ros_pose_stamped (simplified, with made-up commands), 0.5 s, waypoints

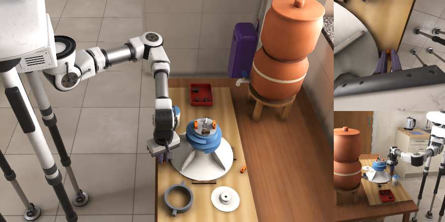R 532 -247 48, -1 0 -100, -98 -19 1, 12. Camera 326 -967 1078, 20 67 -72, 96 -29 1
pose: {position: {x: 0.5321, y: -0.2469, z: 0.0476}, orientation: {x: 0.770, y: -0.638, z: -0.003, w: 0.002}}
gripper: {position: 0.0118}

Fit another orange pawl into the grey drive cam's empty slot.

pose: {position: {x: 0.5437, y: -0.2450, z: 0.1559}, orientation: {x: 0.793, y: -0.609, z: -0.005, w: 0.002}}
gripper: {position: 0.0080}
